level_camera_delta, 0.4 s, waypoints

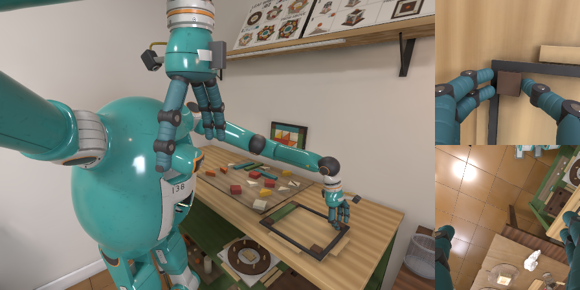R -33 83 292, 0 100 0, 39 0 92, 126, tips 0 -75 146, 12 74 147, -12 74 147. L 462 503 664, 30 95 -4, -74 21 -64, 32, tips 0 25 145, 12 -25 147, -12 -23 146. Base. Camera 534, 0 28 96, 100 0 0

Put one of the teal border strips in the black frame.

R501501500500500499500 L498471499499500501499t500501501i500499499m500499500 B500500500
